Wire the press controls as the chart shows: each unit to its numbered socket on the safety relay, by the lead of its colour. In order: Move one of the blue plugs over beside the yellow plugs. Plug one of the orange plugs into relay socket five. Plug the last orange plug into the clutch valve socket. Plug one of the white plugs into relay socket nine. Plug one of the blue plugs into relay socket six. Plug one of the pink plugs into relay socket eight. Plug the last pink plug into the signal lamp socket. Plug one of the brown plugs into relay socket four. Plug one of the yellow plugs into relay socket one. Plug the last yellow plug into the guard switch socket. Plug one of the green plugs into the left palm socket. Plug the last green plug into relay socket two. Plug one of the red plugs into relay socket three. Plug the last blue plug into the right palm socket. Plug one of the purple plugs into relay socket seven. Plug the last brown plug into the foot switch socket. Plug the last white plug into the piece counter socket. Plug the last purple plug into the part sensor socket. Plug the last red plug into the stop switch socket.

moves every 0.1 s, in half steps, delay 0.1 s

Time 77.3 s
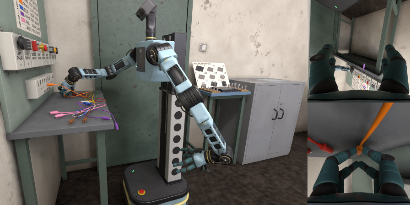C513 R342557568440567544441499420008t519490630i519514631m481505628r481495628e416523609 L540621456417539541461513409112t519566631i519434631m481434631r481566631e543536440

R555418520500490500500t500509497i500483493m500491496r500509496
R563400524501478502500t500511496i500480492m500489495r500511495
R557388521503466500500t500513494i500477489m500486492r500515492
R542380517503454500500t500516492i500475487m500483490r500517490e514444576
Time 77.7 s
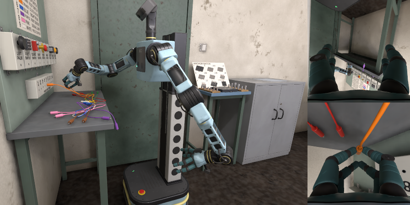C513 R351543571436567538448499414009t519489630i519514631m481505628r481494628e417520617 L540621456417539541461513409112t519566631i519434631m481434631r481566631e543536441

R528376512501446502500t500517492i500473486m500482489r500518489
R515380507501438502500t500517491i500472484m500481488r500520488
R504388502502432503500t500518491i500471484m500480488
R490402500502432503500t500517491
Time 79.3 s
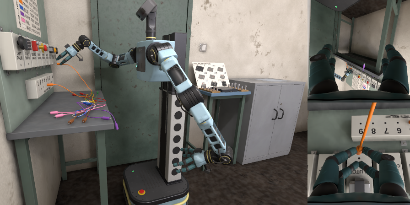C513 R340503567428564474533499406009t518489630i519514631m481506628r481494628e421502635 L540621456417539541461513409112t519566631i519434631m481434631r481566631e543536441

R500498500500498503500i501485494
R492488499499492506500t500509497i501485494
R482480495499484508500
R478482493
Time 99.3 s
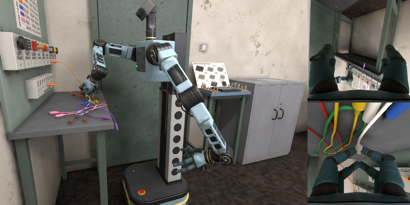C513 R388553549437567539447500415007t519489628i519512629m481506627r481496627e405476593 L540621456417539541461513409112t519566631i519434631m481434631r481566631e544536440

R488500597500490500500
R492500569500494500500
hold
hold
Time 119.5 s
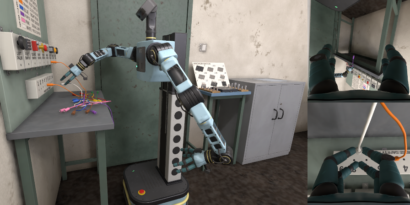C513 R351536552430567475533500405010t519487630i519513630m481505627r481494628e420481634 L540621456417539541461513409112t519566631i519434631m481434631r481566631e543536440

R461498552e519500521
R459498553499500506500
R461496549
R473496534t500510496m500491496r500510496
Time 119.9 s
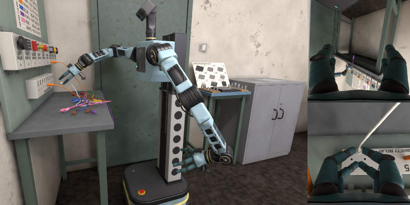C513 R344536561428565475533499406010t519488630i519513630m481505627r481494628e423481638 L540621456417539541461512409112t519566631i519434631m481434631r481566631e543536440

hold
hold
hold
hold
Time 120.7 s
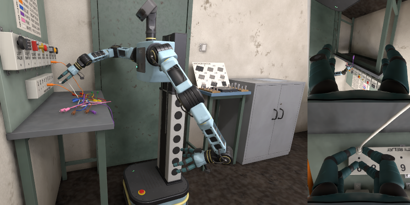C513 R341535565428564475533500405010t519488630i519513630m481505628r481494628e424482639 L540621456417539541461513409112t519566631i519434631m481434631r481566631e543536439

hold
hold
hold
hold
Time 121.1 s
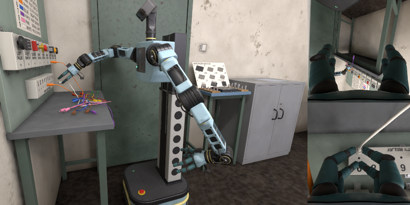C513 R341536565428564475533500405010t519488630i519513630m481505628r481494628e424482639 L540621456417539541461513409112t519566631i519434631m481434631r481566631e543536439

R492492499496494512500
R485484496493488522500
R481486494492488520500
R482492495t500513495i500479490m500487493r500513493
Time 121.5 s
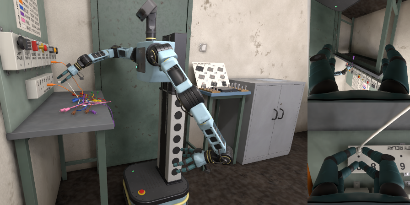C513 R339534564425560472535500406010t519488629i519513630m481505628r481494628e425483640 L540621456417539541461513409112t519566631i519434631m481434631r481566631e543536439

R488498496t500511496i500480491m500489494r500512494
Rt500510496i500483492m500491495r500509495
Ri500482492
R501498502
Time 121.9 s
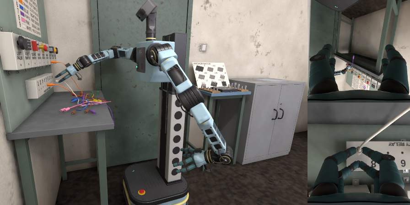C513 R337533563423555468538500408009t519488630i519514630m481505628r481494628e424483640 L540621456417539541461513409112t519566631i519434631m481434631r481566631e543536439

hold
hold
hold
hold
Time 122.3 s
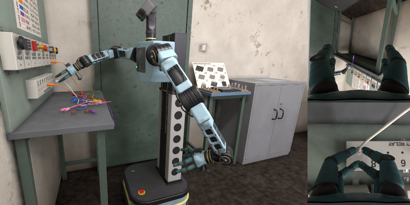C513 R337533563423555468538500408009t519488630i519514630m481505628r481494628e424483640 L540621456417539541461513409112t519566631i519434631m481434631r481566631e543536439

hold
hold
R496500501
R492500499
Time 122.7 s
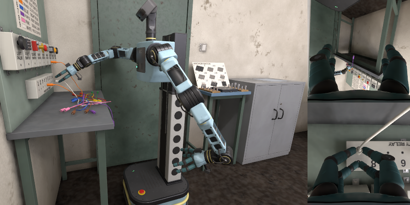C513 R337533563423555468538500408009t519488630i519514630m481505628r481494628e424483640 L540621456417539541461513409112t519566631i519434631m481434631r481566631e543536439

R488500496
R488498496501500502500
R492498499499500506500
R497498500496500512500
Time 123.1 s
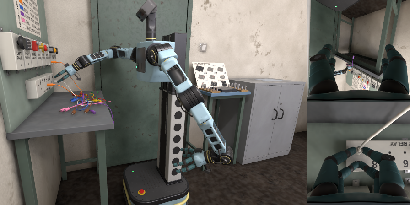C513 R335533563423555468538500408009t519488630i519514630m481505628r481494628e423483638 L540621456417539541461513409112t519566631i519434631m481434631r481566631e543536439

R501500502495500513500t499511496i500480491m500489495r500511494
R501500502495500511500t499513495i500476488m500486492r500515492
R498500501t500516493i500473485m500482489r500519489
R496498501t500513494i500476488m500486492r500515492
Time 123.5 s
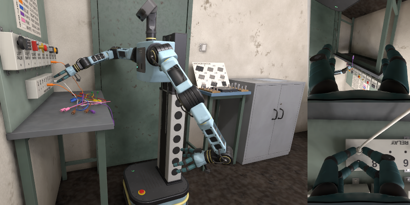C513 R335533563419549467538501408009t519489630i519514630m481505628r481494628e424485639 L540621456417539541461512409112t519566631i519434631m481434631r481566631e543536439

R492498499t500515493i500473485m500482489r500518489
R486498498t500517491i500469482m500479487r500521486
R482498495t500520490i500466479m500476484r500524484
R479498495500500503500t500522488i500463475m500473481r500527481
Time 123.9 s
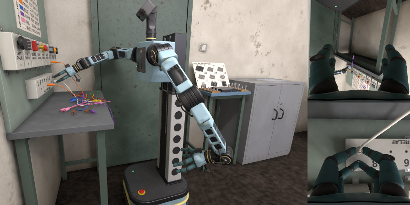C513 R334533563419549467538501408009t519489629i519514630m481505627r481494628e423485639 L540621456417539541461512409112t519566631i519434631m481434631r481566631e543536439

R479500495499500508500
R480500497496500512500
R483502497494500516500t499521489
R486502498494500519500
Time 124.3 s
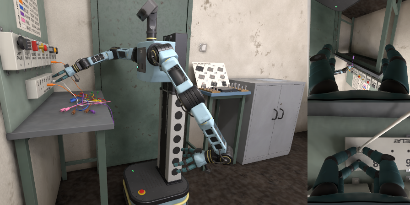C513 R333533562418546467538501408008t519490629i519514630m481504627r481495627e422486638 L540621456417539541461512409112t519566631i519434631m481434631r481566631e543536439

R486500498494500519500
R486500498494500519500t499522488i500464476r500527481
R486500498
hold
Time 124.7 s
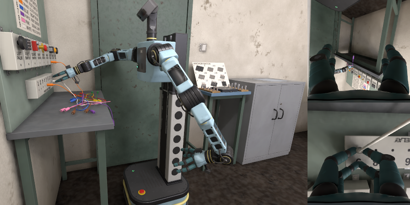C513 R333533562414536465538502408008t519490629i519513630m481504627r481495627e423489639 L540621456417539541461512409112t519566631i519434631m481434631r481566631e543536439

hold
hold
hold
R494498499
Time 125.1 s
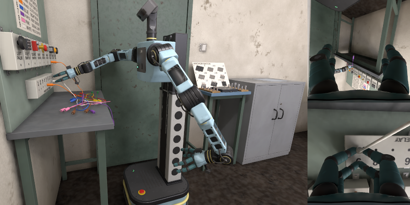C513 R333533562413534465538502408008t519490629i519513630m481504627r481495627e424490639 L540621456417539541461512409112t519566631i519434631m481434631r481566631e543536439

R504498502
R506498501
R504498502
hold
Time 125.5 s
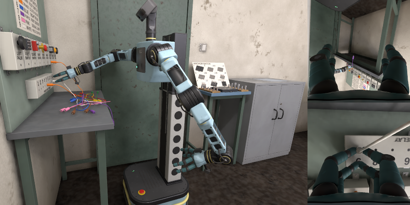C513 R333533562413534465538502408008t519489629i519513630m481504627r481495627e424490640 L540621456417539541461513409112t519566631i519434631m481434631r481566631e543536439

Rt500520490i500467480m500476484r500524484
Rt500521489i500465478m500475483r500525483
Rt500517492i500471484m500479487r500521487
Rt500506497i500489496m500493496r500508496
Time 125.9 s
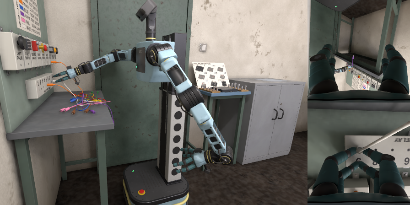C513 R333533562413533465538502408009t519489629i519514630m481505627r481494628e424490640 L540621456417539541461513409112t519566631i519434631m481434631r481566631e543536439

R501498502t500499500i500501500m500501500r500499500
Rt500497500i500503500m500503500r500497500
Rt500495500i500505499m500505500r500495500
Rt500492501i500506500m500510502r500491502
Rm500511502r500490502
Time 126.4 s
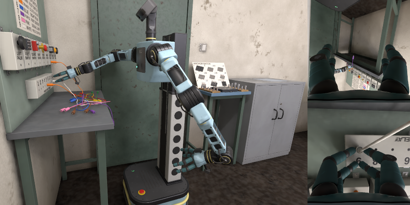C513 R333533563412533465538502407017t519485629i519518631m481508628r481491628e425490640 L540621456417539541461513409112t519566631i519434631m481434631r481566631e543536439

Ri500502500m500510502r500491502
Rt500498501m500507502r500494502
Rr500496501
hold
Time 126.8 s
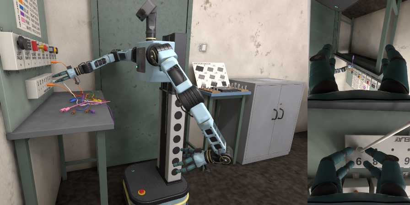C513 R333533563412533465538502407025t519479631i519521631m481519630r481481630e425490640 L540621456417539541461513409112t519566631i519434631m481434631r481566631e543536439

hold
R504496502500500497500
R516490506504504485500m500501500
R531484512509508471500
R545474515512508462500e514460510
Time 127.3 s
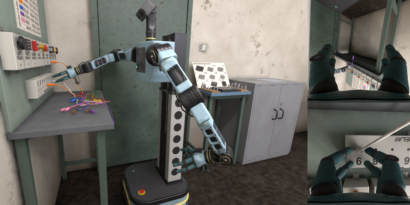C513 R334532563413536466537501407026t519479631i519521630m481520631r481480631e425489641 L540621456417539541461513409112t519566631i519434631m481434631r481566631e543536439

R556466517514508458500
R572446522515506455500
R584436526515502455500
R567448519510498469500
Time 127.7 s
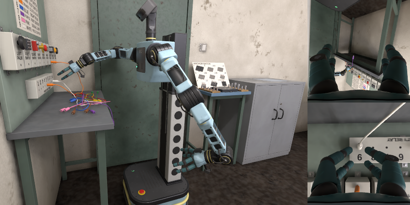C513 R343527566423558474532501405026t519479631i519521630m481521631r481479631e428483643 L540621456417539541461513409112t519566631i519434631m481434631r481566631e543536439

R536472509506498484500
Rr500499500
hold
hold
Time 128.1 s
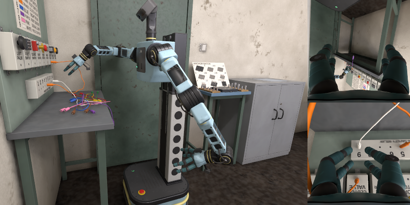C513 R352521569432569476533500406026t519479631i519521630m481521631r481479631e431482646 L540621456417539541461512409112t519566631i519434631m481434631r481566631e543536439

hold
hold
R503500500
hold
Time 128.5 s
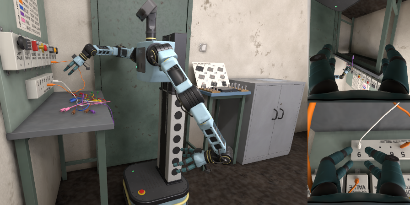C513 R352521569432569477533500406026t519479631i519521630m481521631r481479631e431482646 L540621456417539541461512409112t519566631i519434631m481434631r481566631e543536439

R506500501
R540506508502494496500
R586516515503486490500
R622524510505480487500
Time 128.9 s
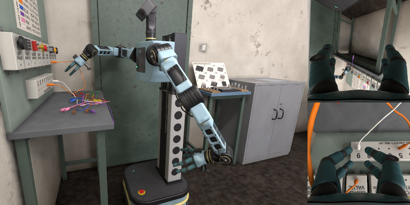C513 R358522570434571475536501407026t519479631i519521630m481521631r481479631e435484649 L540621456417539541461513409112t519566631i519434631m481434631r481566631e543536439

R633528494507476485500
R611528453508476484500
R580528412508476484500
R551530381510476483500e407436431
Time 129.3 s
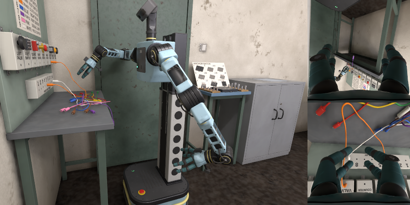C513 R377526566443576470547501412026t519479631i519521630m481521631r481479631e441488652 L540621456417539541461512409112t519566631i519434631m481434631r481566631e543536439

R533538369510476483500
R517558378507480485500
R504584394506482488500
R474598415504486492500
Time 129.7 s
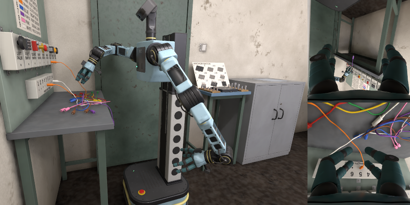C513 R382535544454583468558501419026t519479631i519521630m481521631r481479631e424478638 L540621456417539541461513409112t519566631i519434631m481434631r481566631e543536440

R450600433
R451574459499496498500e462518439
R472538481e483508473
Re497500495
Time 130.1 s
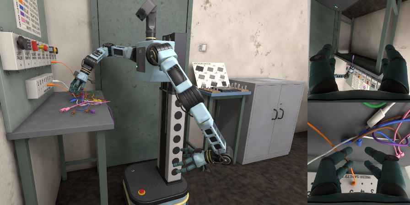C513 R375551533458585468562501422026t519479631i519521630m481521631r481479631e412479622 L540621456417539541461513409112t519566631i519434631m481434631r481566631e543536440

hold
hold
hold
R501510494493502510500
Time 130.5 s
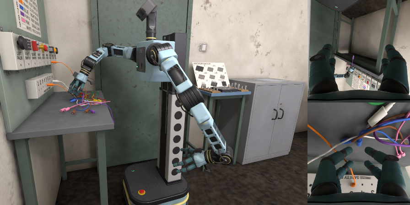C513 R375551532458585467562501422026t519479631i519521630m481521631r481479631e412479621 L540621456417539541461513409112t519566631i519434631m481434631r481566631e543536440

R502518489483504522500
R504524485476506529500
R506522484475506530500
R507518485480504524500
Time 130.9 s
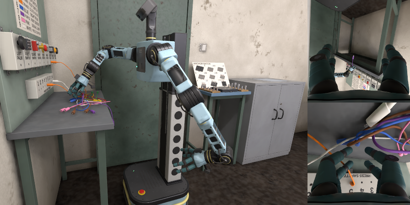C513 R374554530447576461560501420026t519479631i519521630m481521631r481479631e412483622 L540621456417539541461513409112t519566631i519434631m481434631r481566631e543536440

R506514491486502515500
R502512496493500507500
R500512503
R497510507
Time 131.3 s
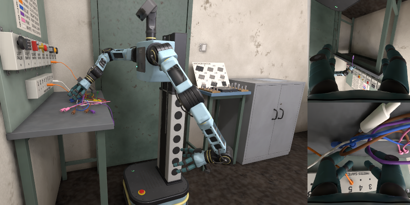C513 R375557528440567456559500419026t519479631i519521630m481521631r481479631e411489623 L540621456417539541461513409112t519566631i519434631m481434631r481566631e543536440

R496508508
R496508508
R497510507
R499510506
